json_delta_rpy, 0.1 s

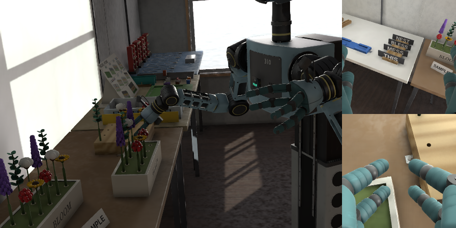R 453 -485 136, 60 -44 -66, -59 -81 0, 21, tips 19 -19 131, 19 19 131, -19 19 131, -19 -19 131. L 375 428 437, 96 -14 -23, -11 -99 13, 112, tips 19 66 131, 19 -66 131, -19 -66 131, -19 66 131. Base. Camera 900 1300 752, -31 -90 -29, -94 35 -8

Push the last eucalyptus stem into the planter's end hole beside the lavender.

{"right": {"position": {"x": 12.6, "y": -18.6, "z": -5.7}, "rotation": {"roll": 0.1, "pitch": -0.2, "yaw": 0.3}}}
